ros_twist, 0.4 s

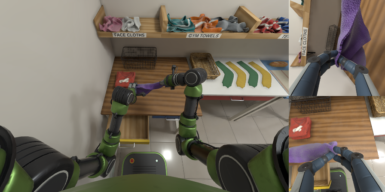R 539 -149 1097, 51 -1 -86, -2 -100 0, 0, tips 0 -15 142, 12 0 146, -12 -3 144. L 543 62 1068, 90 -12 -41, -43 -11 -90, 0, tips 0 6 145, 12 -5 147, -12 -5 146. Base. Head 0 57. Camera 103 0 1639, 54 0 -84, 0 -100 0

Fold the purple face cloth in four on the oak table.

right_twist: {linear: {x: -0.019, y: -0.003, z: -0.037}, angular: {x: 0.00, y: 0.07, z: 0.00}}
right_gripper: {position: 0.000}
right_thumb: {thumb_x: 0.000, thumb_y: 0.000, thumb_z: 0.000}
right_index: {index_x: 0.000, index_y: 0.000, index_z: 0.000}
right_middle: {middle_x: 0.000, middle_y: 0.000, middle_z: 0.000}
left_twist: {linear: {x: -0.021, y: 0.010, z: 0.012}, angular: {x: 0.17, y: 0.03, z: -0.10}}
left_gripper: {position: 0.000}
left_thumb: {thumb_x: 0.000, thumb_y: 0.000, thumb_z: 0.000}
left_index: {index_x: 0.000, index_y: 0.000, index_z: 0.000}
left_middle: {middle_x: 0.000, middle_y: 0.000, middle_z: 0.000}
cmd_vel: {linear: {x: 0.000, y: 0.000}, angular: {z: 0.000}}
head: {pan: 0.00, tilt: 0.00}
